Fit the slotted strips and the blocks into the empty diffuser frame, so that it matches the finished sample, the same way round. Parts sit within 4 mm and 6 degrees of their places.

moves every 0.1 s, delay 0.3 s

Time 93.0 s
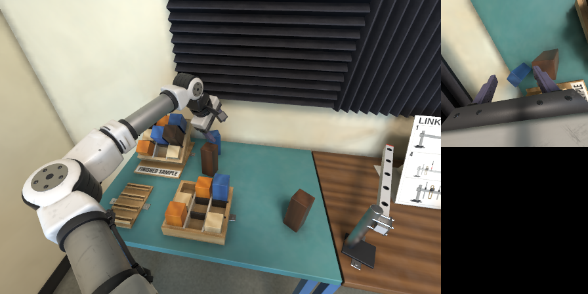C539 R498608410531588537452548426076e435571310

R496500516504514515500
R496500516503513516500
R496500517503513516500
R496500517503513517500
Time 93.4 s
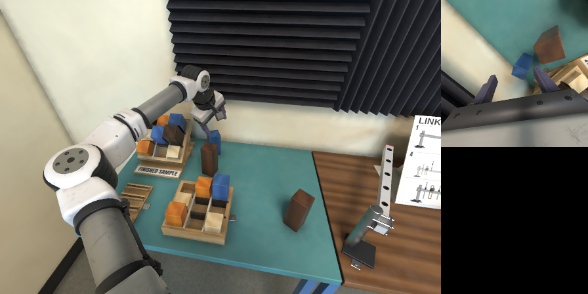C539 R496608416520591537430539441076e442567315

R496502516503512517500
R496503516503511517500
R496505517503511517500
R495511518503511517500
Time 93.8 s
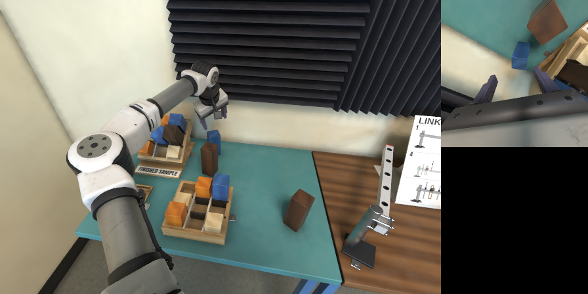C539 R494608422508593537415526454076e448564319

R496516518503510516500
R497522513502506510500
R499524506501503504500
R499517501
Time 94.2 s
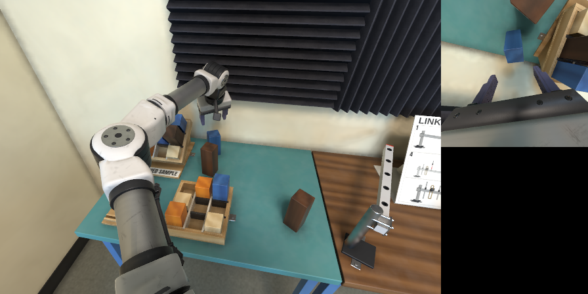C539 R492612430491591541405504470076e458563325

hold
R500500500
hold
hold
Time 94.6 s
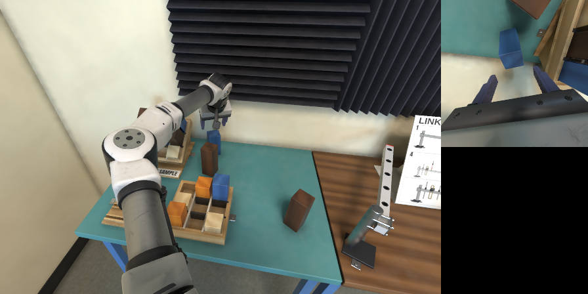C539 R492618431489590542404500473076e458566325

R500511500
R500522499
R500530499
R501527499500500500460
R501518500500500500460
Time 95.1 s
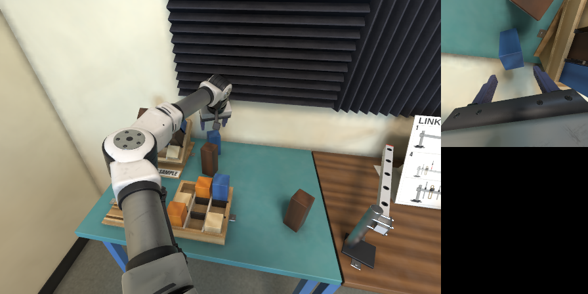C539 R492621431488590542404500473076e458566326

R500509500500500500460
hold
R500500500500500500460
R500500500500500500460
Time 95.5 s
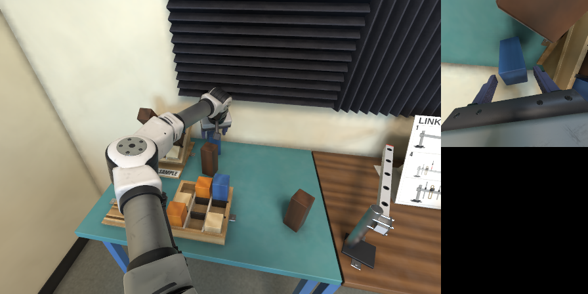C539 R492630431488590542404500473076e458571326

R500500500500500500490
R500500500500500500490
R500500500500500500490
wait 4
R500489500500499500500
